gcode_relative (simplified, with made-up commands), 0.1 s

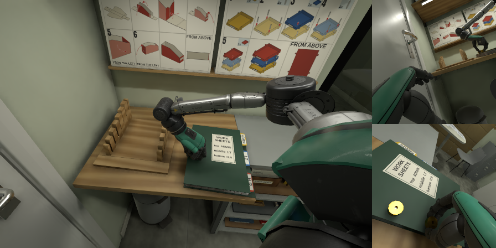R 392 -342 864, 0 -1 -100, -82 -57 0, 16, tips 14 29 124, 25 60 125, 6 60 125, -10 43 56, -22 42 51. L 218 200 780, 44 -68 -59, -62 25 -75, 96, tips 15 12 123, 21 -106 124, 4 -106 125, -13 -107 122, -28 -104 102. Base. Head -38 36. Camera 103 -53 1354, 59 -49 -64, -61 -79 5

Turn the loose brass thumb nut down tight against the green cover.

T1 G91 G1 X-0.4 Y0.3 Z0.0 A0.0 B0.1 C-11.9 S1.4
T1 M100 (thumb) 0.7 -1.8 1.1
